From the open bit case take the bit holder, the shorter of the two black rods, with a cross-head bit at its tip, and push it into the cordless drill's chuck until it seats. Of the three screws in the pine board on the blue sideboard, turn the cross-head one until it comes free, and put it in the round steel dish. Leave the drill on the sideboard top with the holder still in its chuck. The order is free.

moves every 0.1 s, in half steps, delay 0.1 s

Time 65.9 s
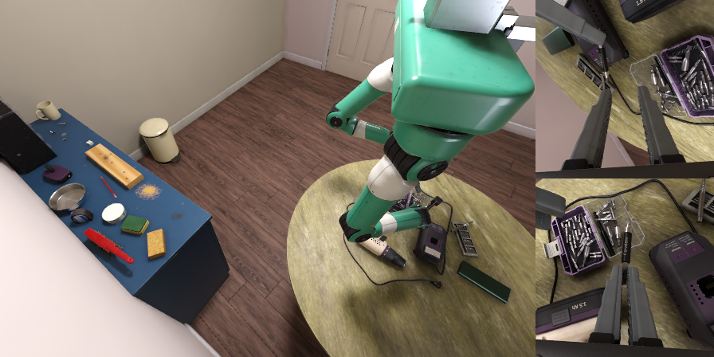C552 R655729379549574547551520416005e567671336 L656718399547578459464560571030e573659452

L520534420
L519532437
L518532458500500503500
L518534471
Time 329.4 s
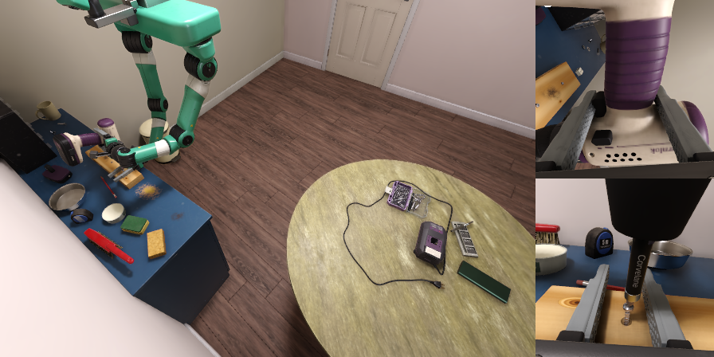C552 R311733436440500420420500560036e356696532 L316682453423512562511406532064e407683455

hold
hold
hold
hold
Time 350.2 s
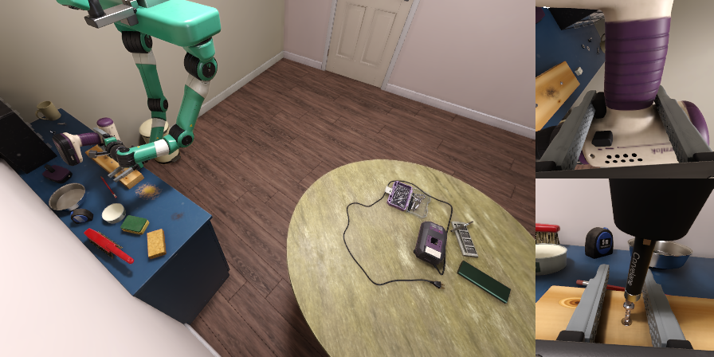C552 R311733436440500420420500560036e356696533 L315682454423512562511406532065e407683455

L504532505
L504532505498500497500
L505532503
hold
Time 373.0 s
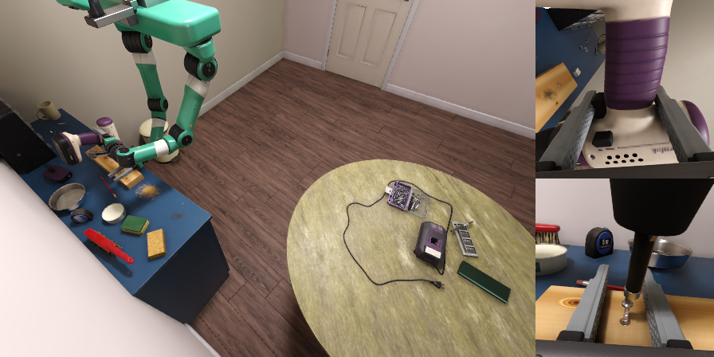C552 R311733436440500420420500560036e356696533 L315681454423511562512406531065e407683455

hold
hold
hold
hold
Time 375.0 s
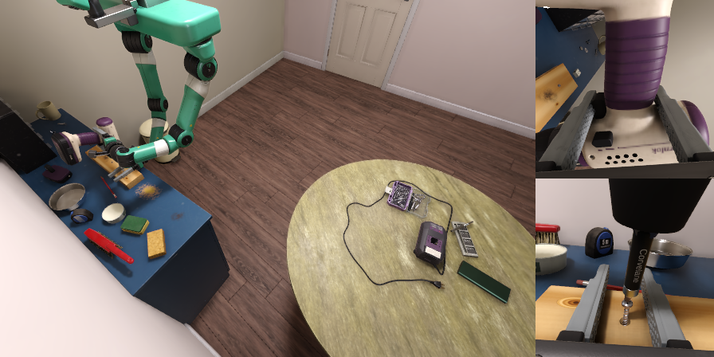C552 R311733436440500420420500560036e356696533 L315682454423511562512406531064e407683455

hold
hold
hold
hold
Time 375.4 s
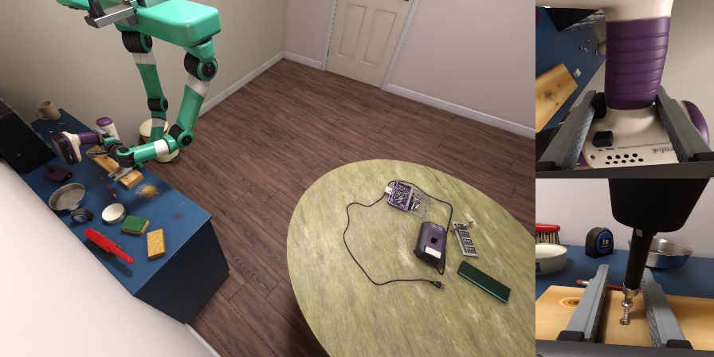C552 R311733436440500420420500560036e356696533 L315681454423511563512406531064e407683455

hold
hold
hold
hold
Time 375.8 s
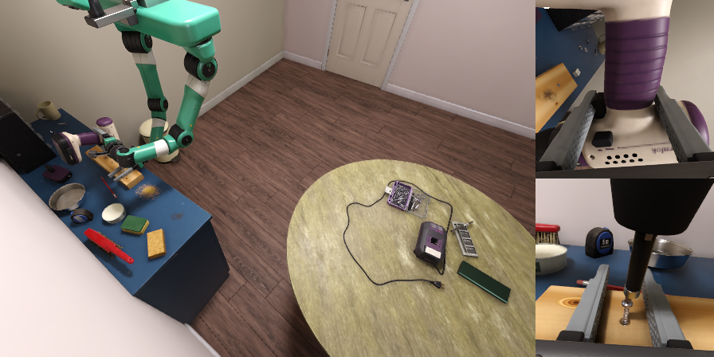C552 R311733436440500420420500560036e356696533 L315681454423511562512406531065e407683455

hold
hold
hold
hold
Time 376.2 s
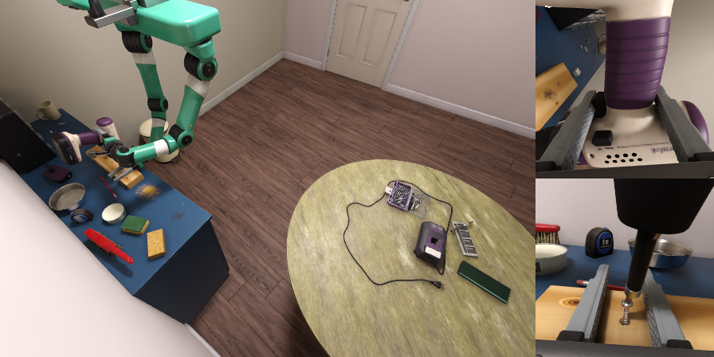C552 R311733436440500420420500560036e356696533 L315681454423511562512406532065e407683455

hold
hold
hold
L507534502
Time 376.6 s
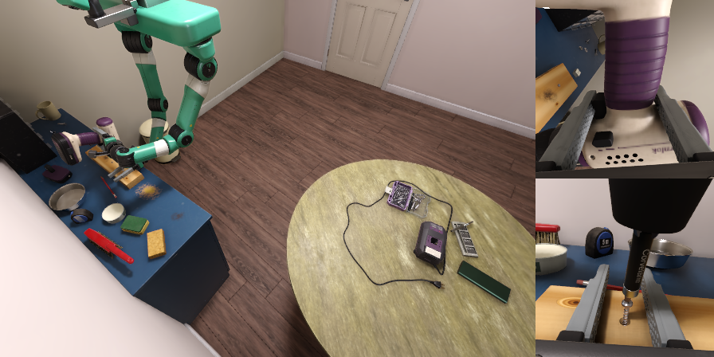C552 R311733436440500420420500560036e356696533 L315681454423511562512406531065e407683455

hold
hold
hold
hold
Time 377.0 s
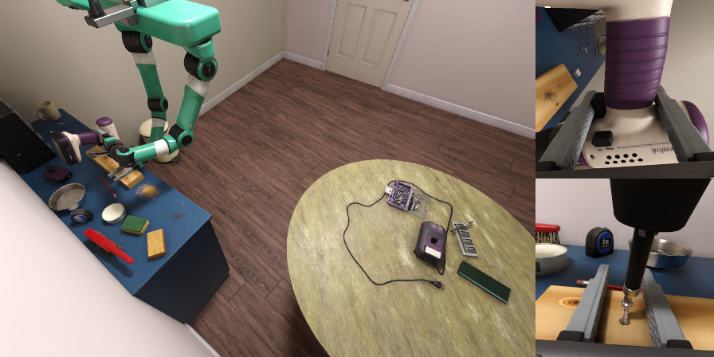C552 R311733436440500420420500560036e356696533 L315681454423511562512406531064e407683455

hold
hold
hold
hold
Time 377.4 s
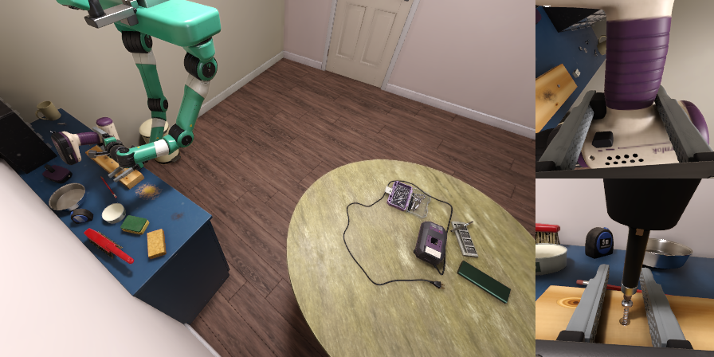C552 R311733436440500420420500560036e356696533 L315681454423511563512406531064e407683455

hold
hold
hold
hold
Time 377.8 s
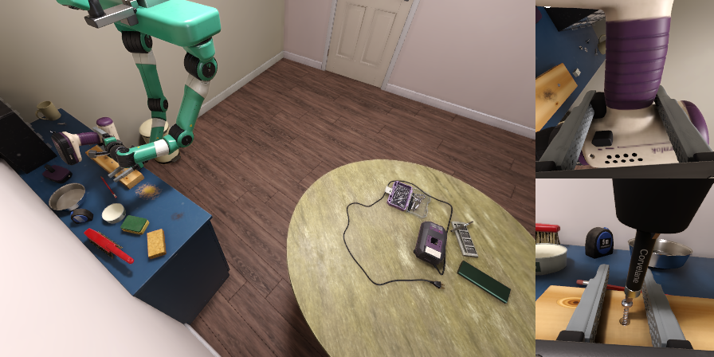C552 R311733436440500420420500560036e356696533 L315681454423511562512406531065e407683455

hold
hold
hold
hold
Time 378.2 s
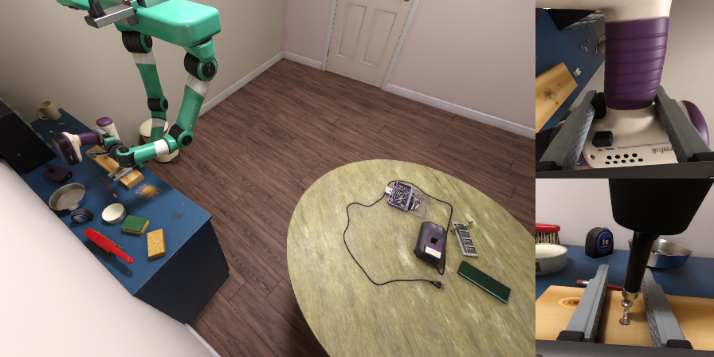C552 R311733436440500420420500560036e356696533 L315681454423511562512406532065e407683455

hold
hold
hold
hold
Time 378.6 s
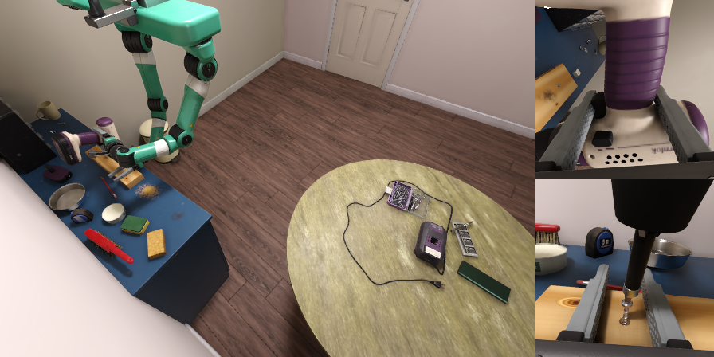C552 R311733436440500420420500560036e356696533 L315681454423511562512406531065e407683455

hold
hold
hold
hold
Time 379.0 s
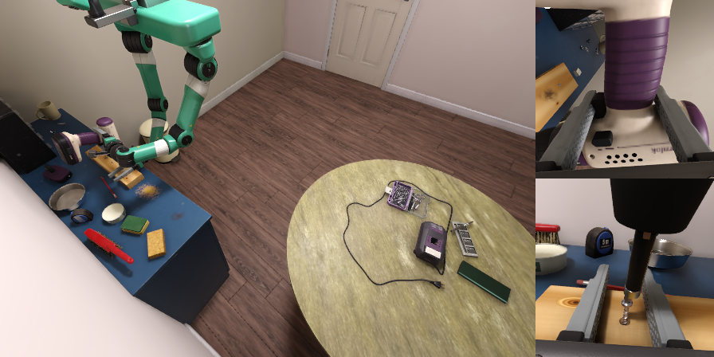C552 R311733436440500420420500560036e356696533 L315681454423511562512406532065e407683455

hold
hold
hold
hold
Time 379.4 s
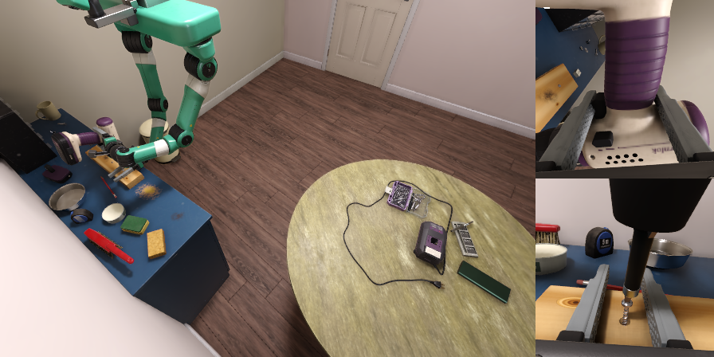C552 R311733436440500420420500560036e356696533 L315681454423511562512406532065e407683455

hold
hold
hold
hold
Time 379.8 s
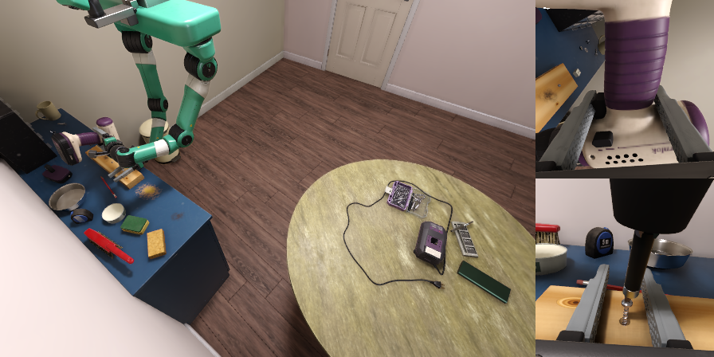C552 R311733436440500420420500560036e356696533 L315681454423511562512406532065e407683455

hold
hold
hold
hold
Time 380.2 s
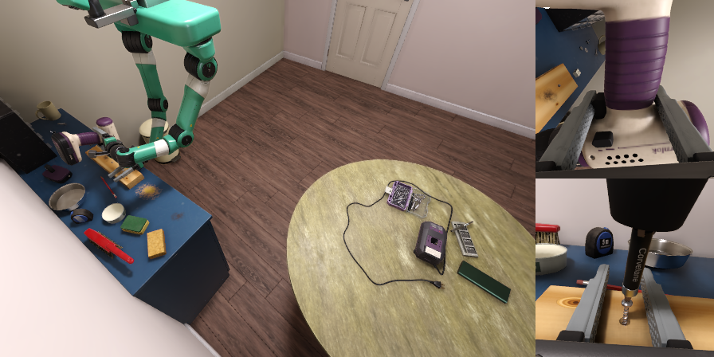C552 R311733436440500420420500560036e356696533 L315681454423511562512406531065e407683455

hold
hold
hold
hold
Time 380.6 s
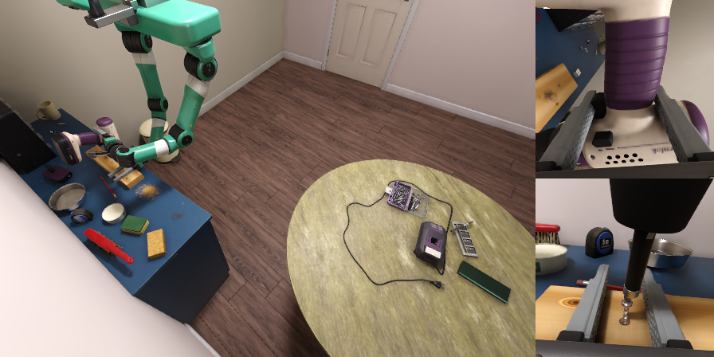C552 R311733436440500420420500560036e356696533 L315681454423511562512406532065e407683455

hold
hold
hold
hold
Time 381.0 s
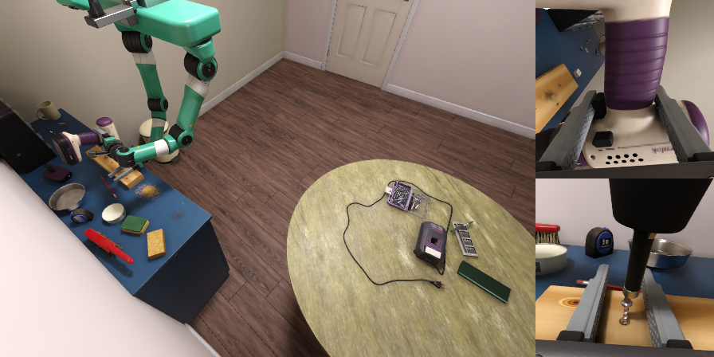C552 R311733436440500420420500560036e356696533 L315681454423511562512406532065e407683455

hold
hold
hold
hold
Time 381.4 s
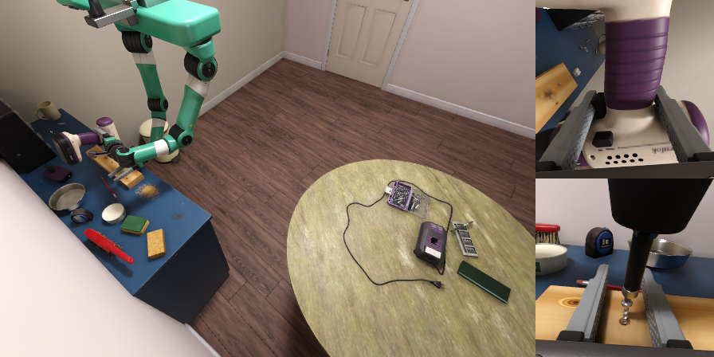C552 R311733436440500420420500560036e356696533 L315681454423511562513406532065e407683455

hold
hold
hold
hold
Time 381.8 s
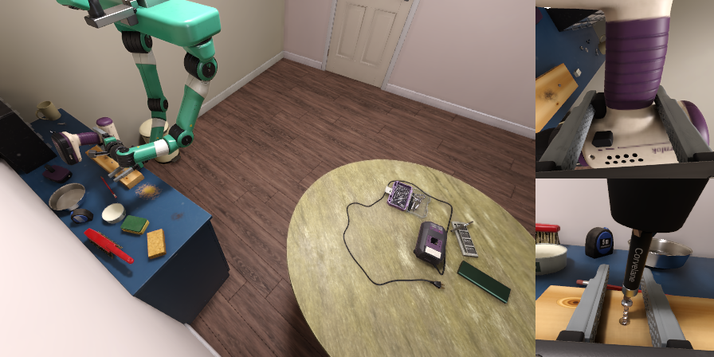C552 R311733436440500420420500560036e356696533 L315681454423511563512406531065e407683455

hold
hold
hold
hold
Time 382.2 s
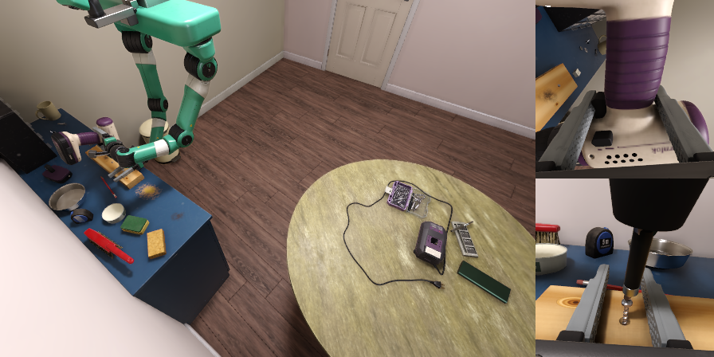C552 R311733436440500420420500560036e356696533 L315681454423511563512406531065e407683455

hold
hold
hold
hold
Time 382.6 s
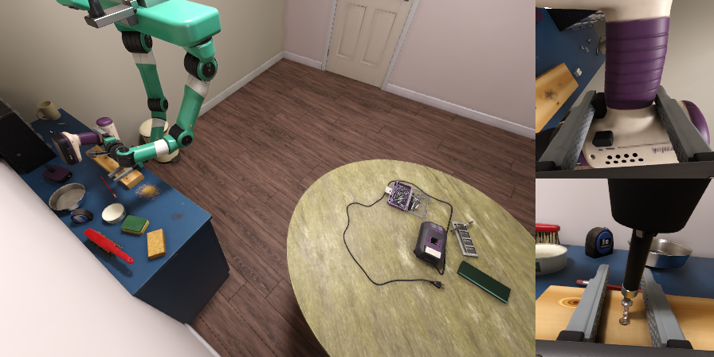C552 R311733436440500420420500560036e356696533 L315681454423511562512406532065e407683455

hold
hold
hold
hold
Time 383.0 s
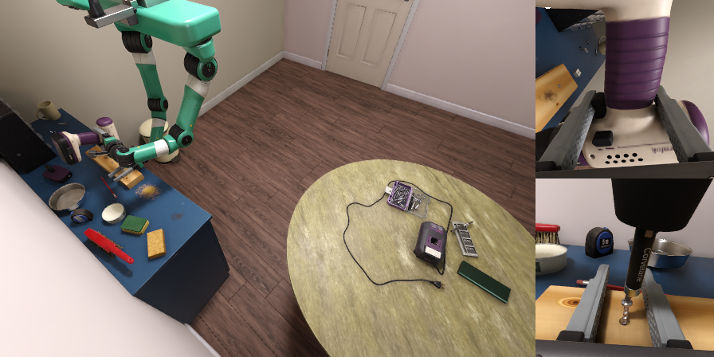C552 R311733436440500420420500560036e356696533 L315681454423511563512406531065e407683455

hold
hold
hold
hold
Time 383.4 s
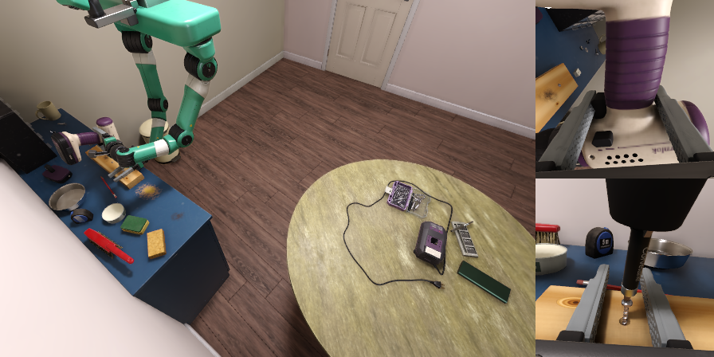C552 R311733436440500420420500560036e356696533 L315681454423511562512406531065e407683455

hold
hold
hold
hold
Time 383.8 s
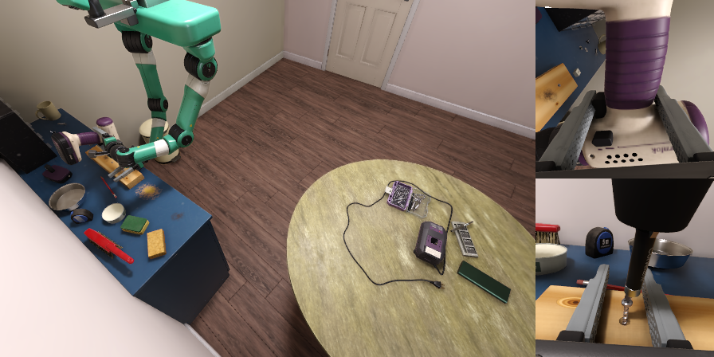C552 R311733436440500420420500560036e356696533 L315681454423511562512406532065e407683455

hold
hold
hold
hold
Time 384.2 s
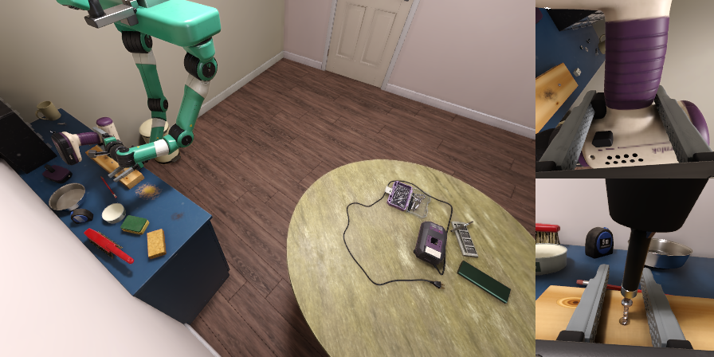C552 R311733436440500420420500560036e356696533 L315681454423511562512406532065e407683455

hold
hold
hold
hold
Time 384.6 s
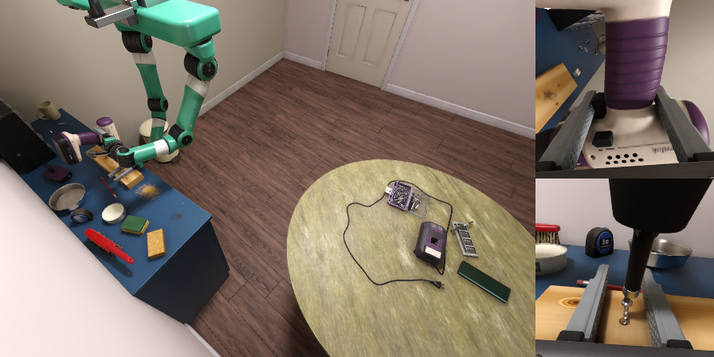C552 R311733436440500420420500560036e356696533 L315681454423511563512406531065e407683455

L507534502
hold
hold
L508534501
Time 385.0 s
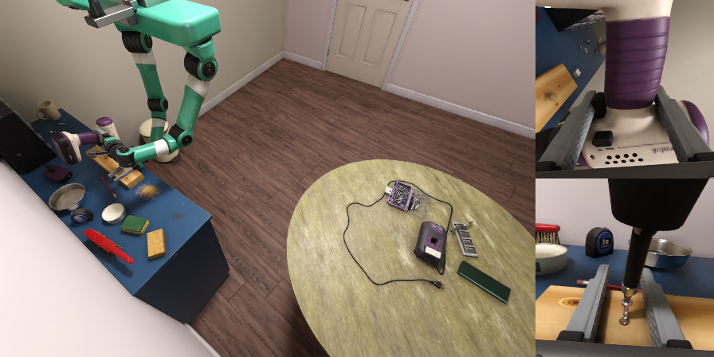C552 R311733436440500420420500560036e356696533 L315681454423511562512406531065e407683455

L508534501
L508534501495498494500
hold
hold
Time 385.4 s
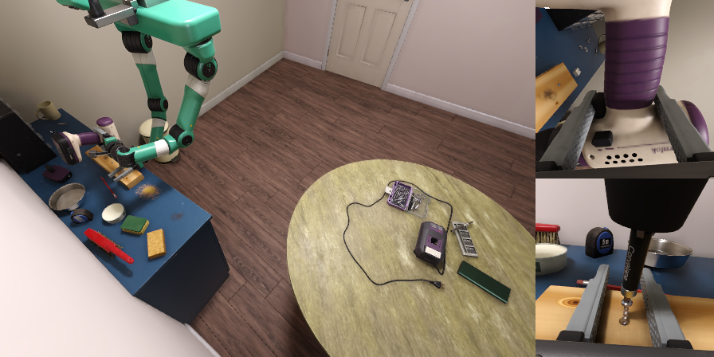C552 R311733436440500420420500560036e356696533 L315681454423511562512406531065e407683455

hold
hold
hold
hold
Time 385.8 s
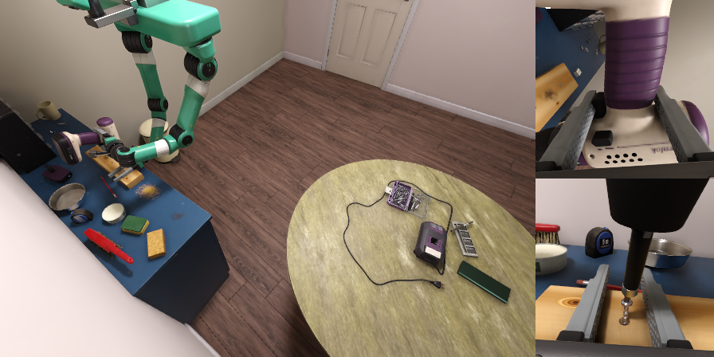C552 R311733436440500420420500560036e356696533 L315681454422511562512406532065e407683455

hold
hold
hold
hold
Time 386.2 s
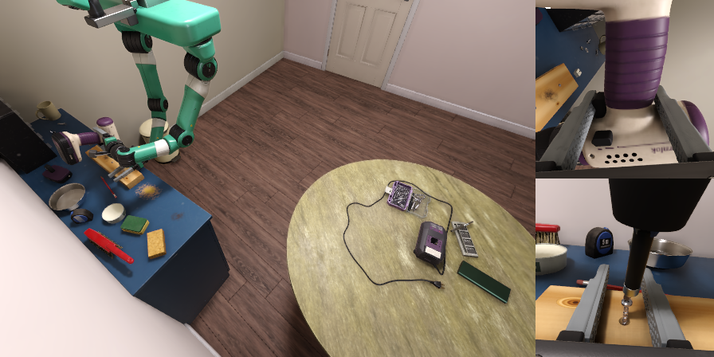C552 R311733436440500420420500560036e356696533 L315681454423512562512406532065e407683455

hold
hold
hold
hold
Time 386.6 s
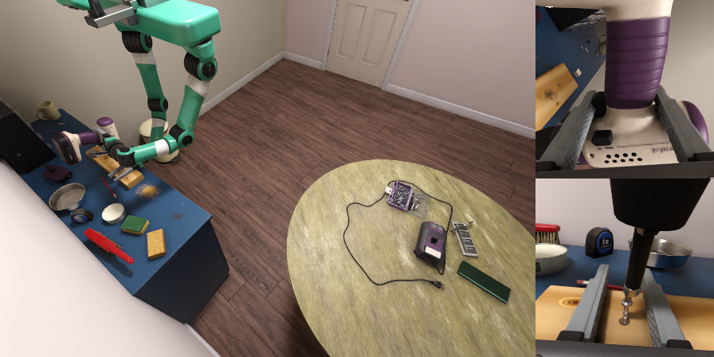C552 R311733436440500420420500560036e356696533 L315681454423511562512406532065e407683455

hold
hold
hold
hold
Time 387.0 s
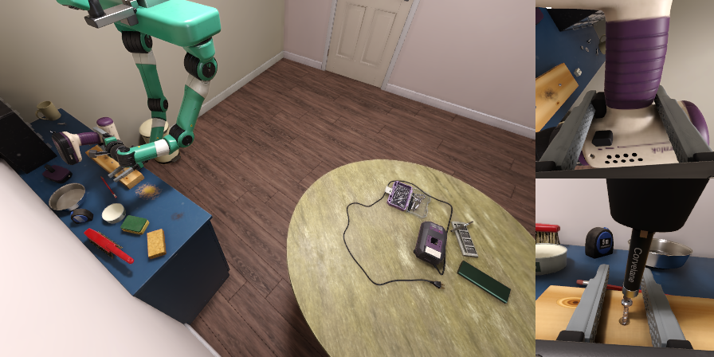C552 R311733436440500420420500560036e356696533 L315681454423511562512406532065e407683455

hold
hold
hold
hold
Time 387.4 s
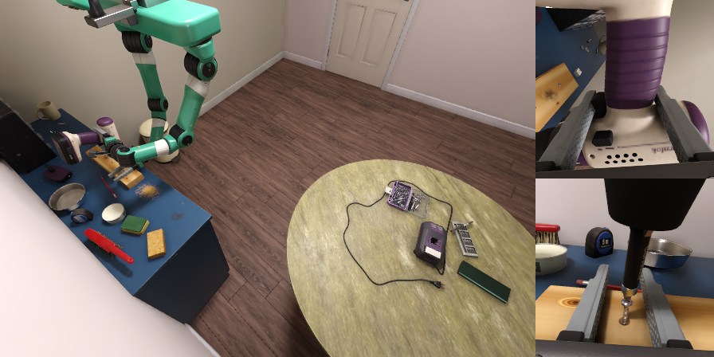C552 R311733436440500420420500560036e356696533 L315681454422511562512406532065e407683455

hold
hold
hold
hold
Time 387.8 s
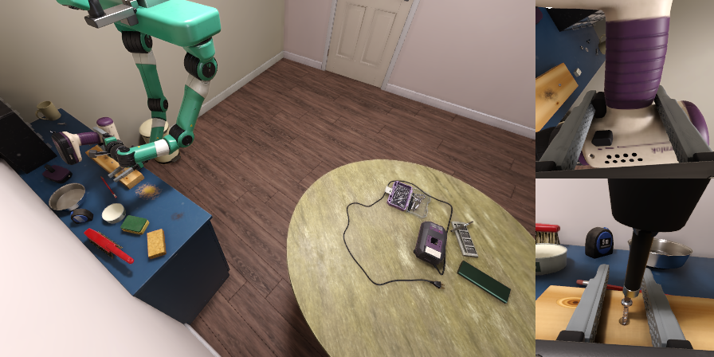C552 R311733436440500420420500560036e356696533 L315681454423511562512406532065e407683455

hold
hold
hold
hold
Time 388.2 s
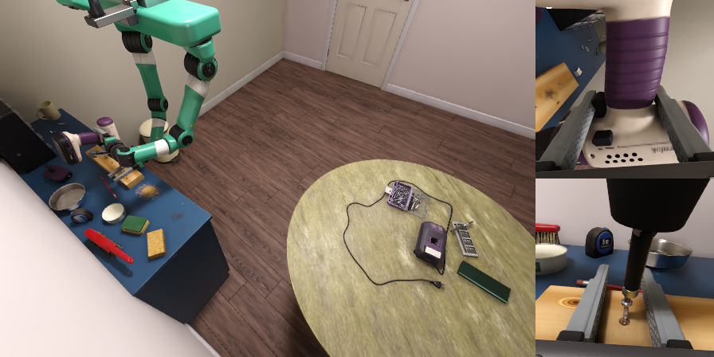C552 R311733436440500420420500560036e356696533 L315681454423511562512406532065e407683455

hold
hold
hold
hold
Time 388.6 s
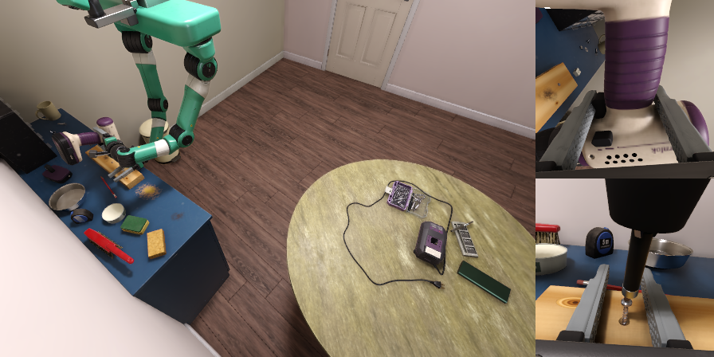C552 R311733436440500420420500560036e356696533 L315681454422511562512406532065e407683455

hold
hold
hold
hold
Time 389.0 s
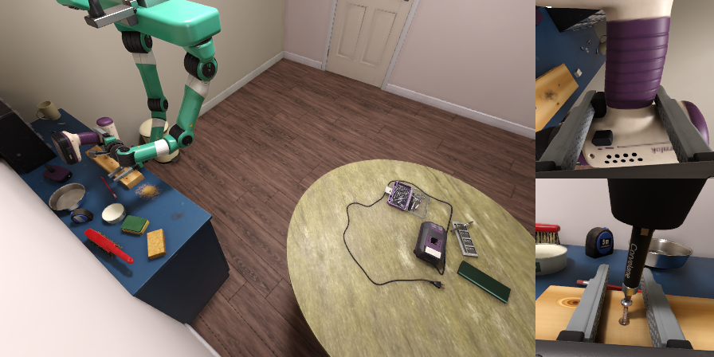C552 R311733436440500420420500560036e356696533 L315681454423512562511406532065e407683455

hold
hold
hold
hold
